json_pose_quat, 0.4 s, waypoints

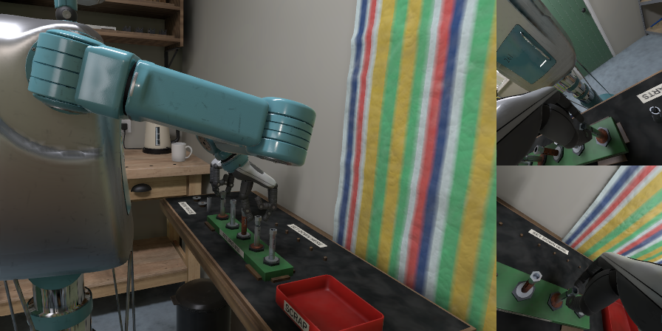R 432 -67 119, 0 0 -100, 94 -33 0, 11, tips 16 28 124, 15 65 126, 6 44 75. L 431 159 119, 0 0 -100, 96 28 0, 10, tips 15 -29 125, 15 -64 126, 7 -44 74. Base. Camera 37 -815 422, 43 88 -21, 90 -43 4
{"right": {"position": [0.432, -0.067, 0.119], "rotation": [0.001, 0.815, 0.579, 0.000], "gripper": 0.011, "thumb": [0.016, 0.028, 0.124], "index": [0.015, 0.065, 0.126], "middle": [0.006, 0.044, 0.075]}, "left": {"position": [0.431, 0.159, 0.119], "rotation": [0.001, -0.600, -0.800, 0.002], "gripper": 0.010, "thumb": [0.015, -0.029, 0.125], "index": [0.015, -0.064, 0.126], "middle": [0.007, -0.044, 0.074]}, "base": [0.000, 0.000, 0.000]}

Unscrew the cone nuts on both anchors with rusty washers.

{"right": {"position": [0.433, -0.066, 0.119], "rotation": [0.001, 0.803, 0.596, 0.000], "gripper": 0.004, "thumb": [0.015, 0.030, 0.124], "index": [0.015, 0.059, 0.126]}, "left": {"position": [0.431, 0.159, 0.117], "rotation": [0.001, -0.573, -0.819, 0.002], "gripper": 0.000, "thumb": [0.016, -0.035, 0.124], "index": [0.016, -0.057, 0.125], "middle": [0.007, -0.043, 0.074]}}
